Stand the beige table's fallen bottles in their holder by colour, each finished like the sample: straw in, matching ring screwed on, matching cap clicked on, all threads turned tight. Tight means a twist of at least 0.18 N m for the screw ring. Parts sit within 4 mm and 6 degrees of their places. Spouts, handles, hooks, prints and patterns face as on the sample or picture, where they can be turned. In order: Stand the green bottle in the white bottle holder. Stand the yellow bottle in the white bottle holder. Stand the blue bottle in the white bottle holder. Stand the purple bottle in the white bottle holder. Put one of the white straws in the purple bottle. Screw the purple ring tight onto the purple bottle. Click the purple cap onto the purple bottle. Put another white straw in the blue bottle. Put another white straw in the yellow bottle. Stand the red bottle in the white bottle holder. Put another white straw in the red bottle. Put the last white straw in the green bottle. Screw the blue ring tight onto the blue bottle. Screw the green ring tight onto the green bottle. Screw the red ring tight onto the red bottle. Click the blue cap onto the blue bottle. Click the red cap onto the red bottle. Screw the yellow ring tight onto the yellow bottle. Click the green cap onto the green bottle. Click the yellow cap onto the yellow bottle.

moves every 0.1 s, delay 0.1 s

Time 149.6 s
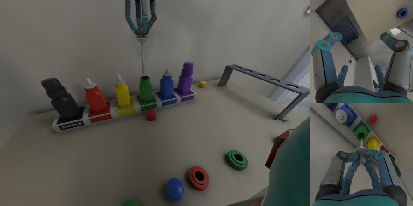C538 R492502351500600501406500465011t500489622i513500622m500514622r488500621e563457341 L396499236500600500581500559100t500557623i557500623m500443623r443500623e378438166 E464538

Ri488501494m501484492r512501494
Ri488501494m501484492r512501494
Ri488501494m501484491r512501493
R500500500i488501494m501484491r512501493
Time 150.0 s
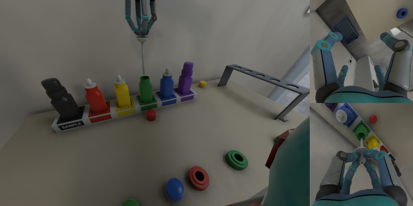C538 R492502351500600501406500465011t500489622i513500622m500514622r488500622e563457341 L396499236500600500581500559100t500557623i557500623m500443623r443500623e378438166 E464538

R500509501499500499500i488501494m502484491r512501493
R500520501498500497500i488501494m502484491r512501493
R500533501498500498500i488501494m502484491r512501493
R500543500i488501494m502484491r512501493
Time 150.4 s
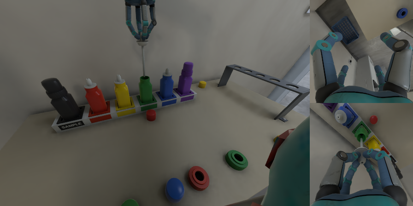C538 R491507352502600499406502465011t500489622i513500622m500514622r488500621e562460341 L396499236500600500581500558100t500557623i557500623m500443623r443500623e378438166 E464538

R501546500i488501494m502484491r512501494e500520500
R501544499i488501494m502484491r511501494
R500538499i488501494m502484491r512501494
R500532500i489501494m502484491r512501493
